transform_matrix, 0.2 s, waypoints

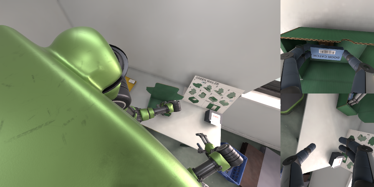R 428 -200 196, 33 48 -82, 47 67 58, 60, tips 0 -39 145, 12 38 147, -12 38 146. L 442 158 63, 16 7 -98, -54 84 -3, 80, tips 0 48 145, 12 -49 146, -12 -48 147. Base. Head 52 62. Camera 72 50 973, 29 37 -88, 79 -61 0
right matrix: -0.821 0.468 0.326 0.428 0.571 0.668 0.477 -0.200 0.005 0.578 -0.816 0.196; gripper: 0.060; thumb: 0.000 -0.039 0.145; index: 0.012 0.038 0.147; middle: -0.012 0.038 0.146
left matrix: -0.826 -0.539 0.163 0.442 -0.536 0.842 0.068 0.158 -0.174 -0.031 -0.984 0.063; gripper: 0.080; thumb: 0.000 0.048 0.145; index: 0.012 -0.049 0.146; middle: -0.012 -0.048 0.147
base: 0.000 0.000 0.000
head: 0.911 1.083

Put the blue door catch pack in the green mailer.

right matrix: -0.819 0.466 0.333 0.428 0.573 0.666 0.478 -0.200 0.001 0.583 -0.813 0.196; thumb: 0.000 -0.040 0.145
left matrix: -0.819 -0.557 0.135 0.441 -0.550 0.830 0.088 0.158 -0.161 -0.002 -0.987 0.033; gripper: 0.066; thumb: 0.000 0.039 0.145; index: 0.012 -0.040 0.146; middle: -0.012 -0.039 0.146
base: 0.000 0.000 -0.001
head: 0.907 1.083
